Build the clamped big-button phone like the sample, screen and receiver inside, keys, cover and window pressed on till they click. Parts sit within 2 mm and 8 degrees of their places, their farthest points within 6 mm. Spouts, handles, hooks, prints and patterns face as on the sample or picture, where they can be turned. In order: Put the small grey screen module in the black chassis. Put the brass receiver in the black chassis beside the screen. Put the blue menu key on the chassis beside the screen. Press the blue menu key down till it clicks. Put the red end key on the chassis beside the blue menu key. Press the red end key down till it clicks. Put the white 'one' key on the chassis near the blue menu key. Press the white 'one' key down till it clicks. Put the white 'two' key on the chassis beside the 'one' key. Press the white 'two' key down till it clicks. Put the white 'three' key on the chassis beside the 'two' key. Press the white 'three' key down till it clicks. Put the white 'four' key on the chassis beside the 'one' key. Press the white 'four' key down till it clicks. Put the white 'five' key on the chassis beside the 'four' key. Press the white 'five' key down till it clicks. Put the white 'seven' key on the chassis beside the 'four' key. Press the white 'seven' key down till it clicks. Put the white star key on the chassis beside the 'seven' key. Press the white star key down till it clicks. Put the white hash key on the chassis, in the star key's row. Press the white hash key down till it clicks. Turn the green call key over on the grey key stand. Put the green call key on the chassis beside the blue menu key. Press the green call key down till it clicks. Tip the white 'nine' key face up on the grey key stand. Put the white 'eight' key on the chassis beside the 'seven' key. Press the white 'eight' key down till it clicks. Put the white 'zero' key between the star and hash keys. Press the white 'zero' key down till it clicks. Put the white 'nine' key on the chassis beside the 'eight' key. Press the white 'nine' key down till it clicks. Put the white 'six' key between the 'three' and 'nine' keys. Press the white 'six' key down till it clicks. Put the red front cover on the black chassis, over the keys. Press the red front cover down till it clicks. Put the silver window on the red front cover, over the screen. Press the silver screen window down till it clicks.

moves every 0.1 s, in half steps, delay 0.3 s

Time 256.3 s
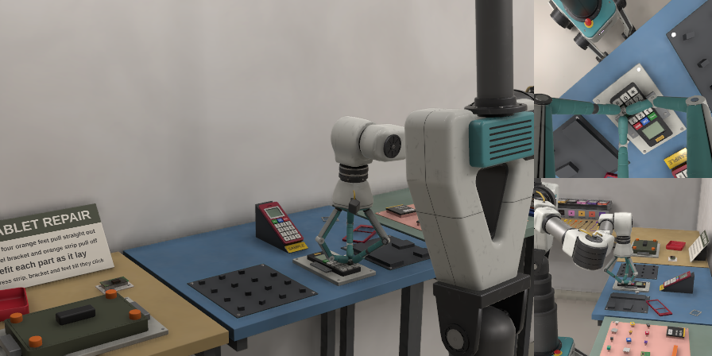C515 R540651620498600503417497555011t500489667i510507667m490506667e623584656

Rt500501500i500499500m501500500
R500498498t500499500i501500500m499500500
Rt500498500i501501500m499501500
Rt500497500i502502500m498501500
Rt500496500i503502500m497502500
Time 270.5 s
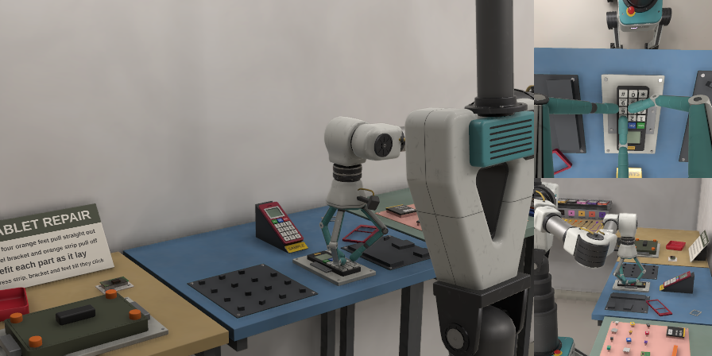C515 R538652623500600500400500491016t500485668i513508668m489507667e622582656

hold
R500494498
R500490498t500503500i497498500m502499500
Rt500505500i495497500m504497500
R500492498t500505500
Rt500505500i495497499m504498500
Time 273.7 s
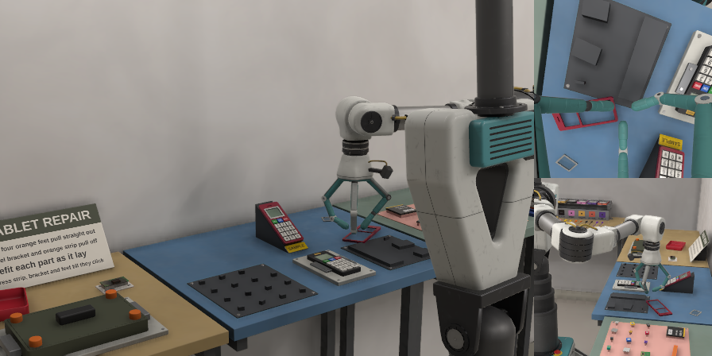C515 R548648666501600498410500457031t500478668i519511668m481511668e638573655

R523532587502478500500
R515522550
R508510523
hold
hold
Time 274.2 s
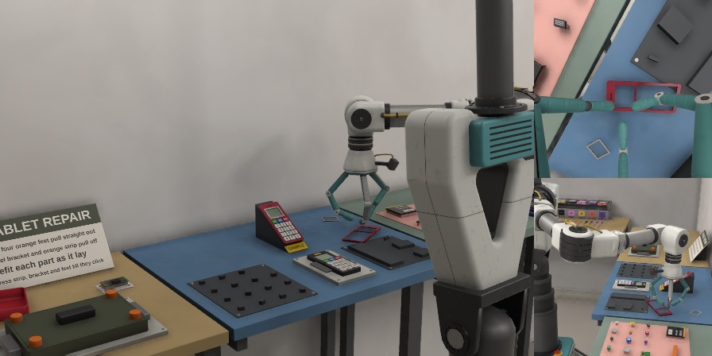C515 R553652690501600496420499440031t500478668i519511668m481511668e637574655

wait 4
R498496496
hold
hold
R498502496502500500500
R500508498504500502500
R500514498
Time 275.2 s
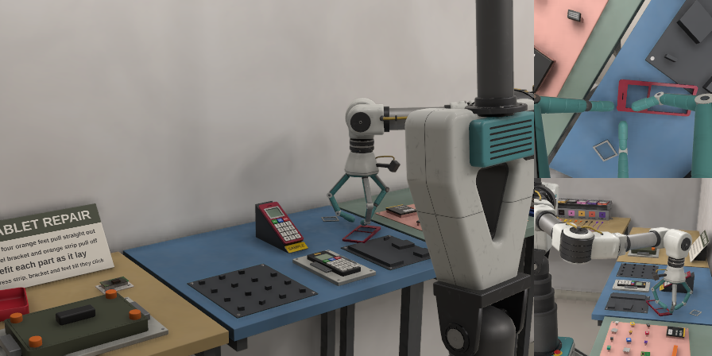C515 R554654693501600498421500439031t500478668i519511668m481511668e637575655

R502514498504500502500
R500512498
R500510496
hold
hold
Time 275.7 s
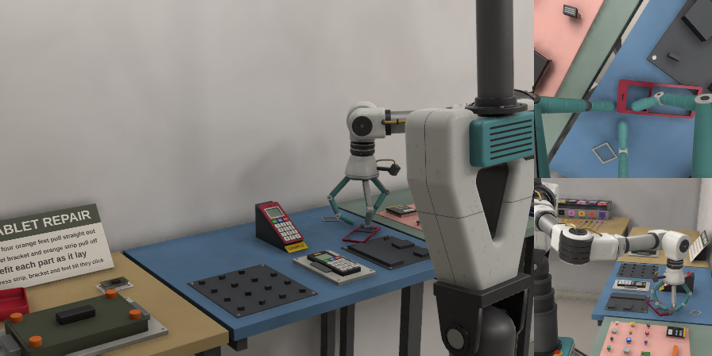C515 R554656693500600500421500438031t500478668i519511668m481511668e638576655

R500498498
Rt500503500i498498500m503498500
Rt500505500i496497500m505497500
Rt500505500i496497500
Rt500505500i496498500m505497500
Rt500505500i495498500m505497500
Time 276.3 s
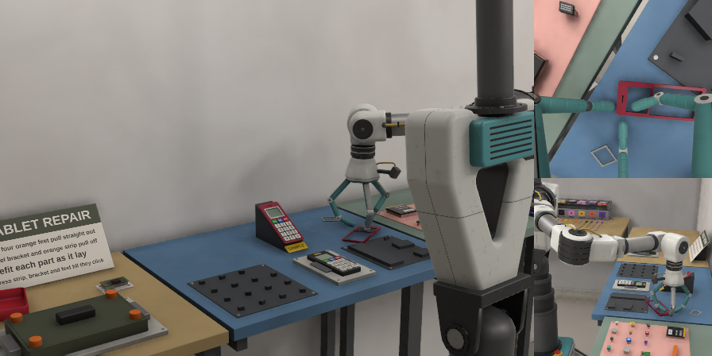C515 R554657693500600500421500439028t500479668i518510668m483510668e638576655

Rt500505500i496498500
Rt500505500i496497500m505497500
Rt500500499i501500500m501499500
Rt500502498i497498498m503498498
Rt500504497i494497496m505497496
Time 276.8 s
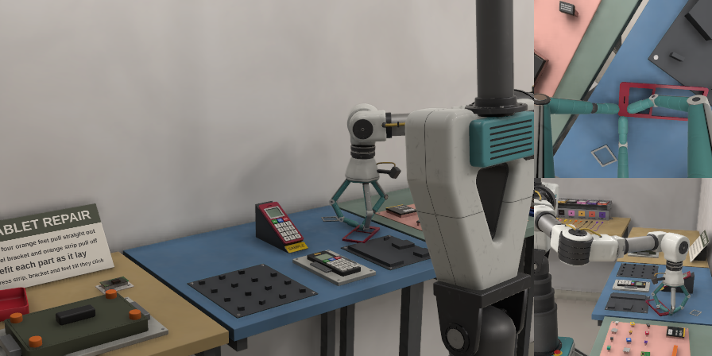C515 R554657693500600500421500438013t500487668i512507668m490506668e638576655

Rm504498497
Rt500503499i496497498
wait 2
R500494498
R500490498
R500484498
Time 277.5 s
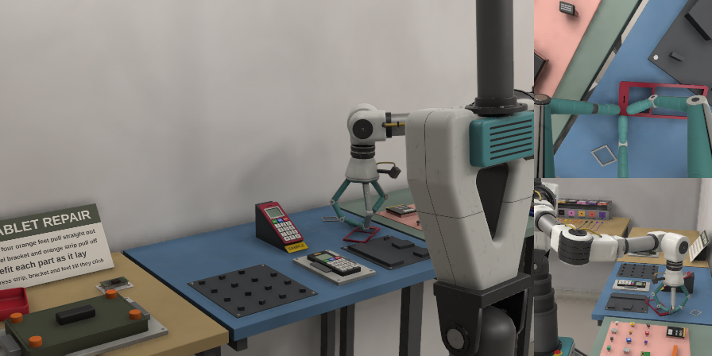C515 R554657693500600500421500438010t500488667i511507667m491505667e638576655

R500480498
R498482496t500503498i496497498
R498488496
hold
hold
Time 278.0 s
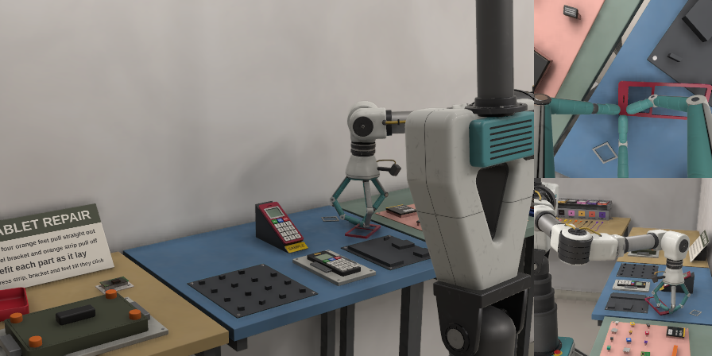C515 R554655693500600500421500439010t500488667i511507667m492505667e638576655

hold
R498484496
R497472492500496500500
R485460474502488500500
R471456449502476500500e496484504
R447464414504458502500e487488505
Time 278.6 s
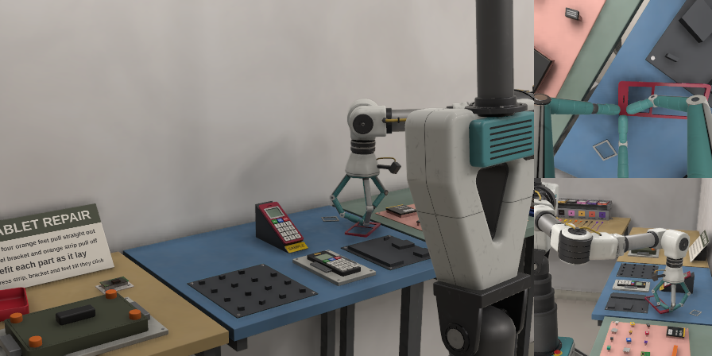C515 R554653693500600500421500438010t500488667i511507667m492505667e638575655

R430478382504444502500e475496507
R419490360504434500500e463504508
R414496352504428500500
R410496347504426500500
R410498347504426500500
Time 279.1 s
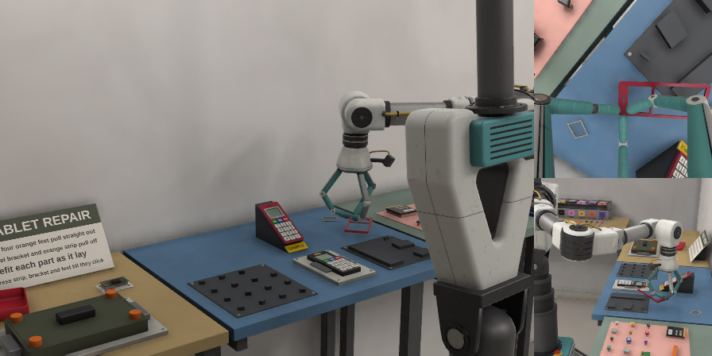C515 R546648679499600502438501422010t500488667i511507667m492505667e637573655

R410496347504428500500
R412498351504430500500e407510508
R426498371504440500500
R441500397504452500500
R463504434502468500500
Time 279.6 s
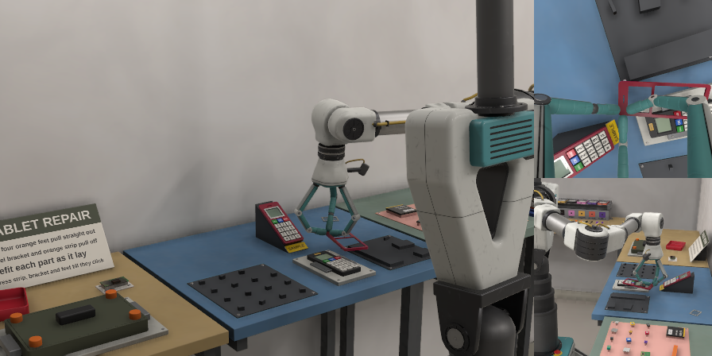C515 R527648647497600504487504401010t500488667i511507667m492505667e619576658

R480510464
hold
R499506494
hold
hold
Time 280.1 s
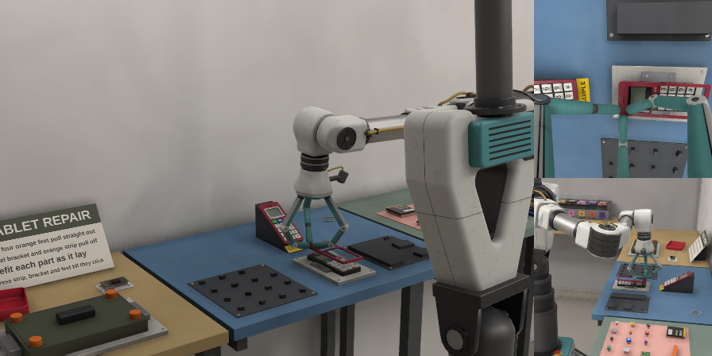C515 R519649634496600505510506401010t500488667i511507667m492505667e609577658

hold
R498500500
R498504500
R498508500
R498508498
R498506498
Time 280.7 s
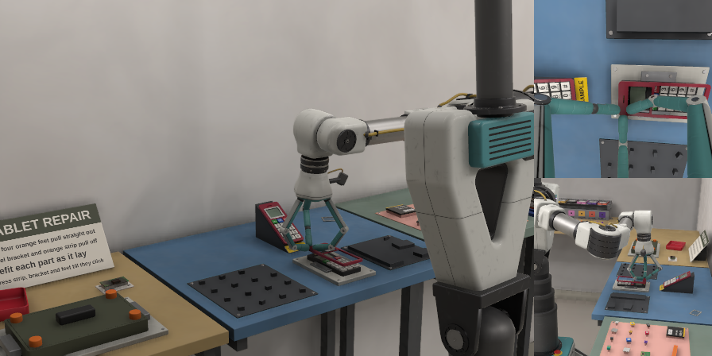C515 R519650634496600505510505401010t500488667i511507667m492505667e609578658

R498504498
hold
R500500498
Rt500503499i496496497m503499498
hold
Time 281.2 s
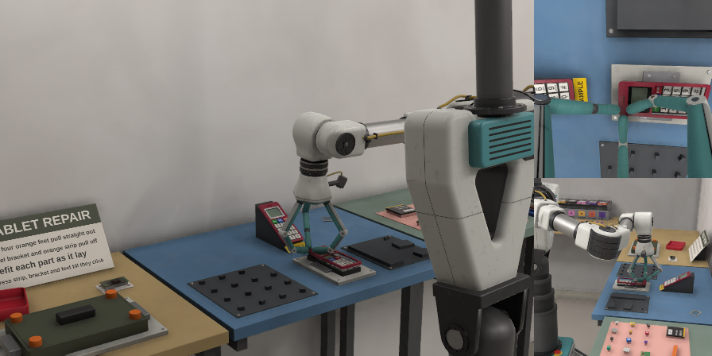C515 R518651634496600505510505401010t500488667i511507667m492505667e609579657

hold
R500502496502500500500
R498504496
R499506494t500504497i495496497m504498498
R498504496
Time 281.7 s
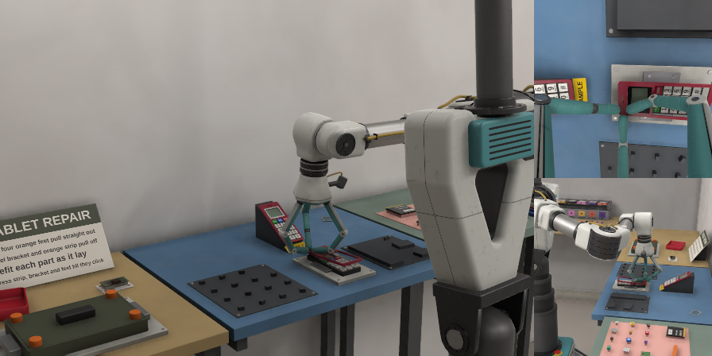C515 R519651634496600505510505401010t500488667i511506667m492505667e609579657

hold
Rt500503499i496497499m503499499
Rt500501500i499499500m501500500
Rt500499500i501500500m499500500
Rt500498500i501501500m499501500
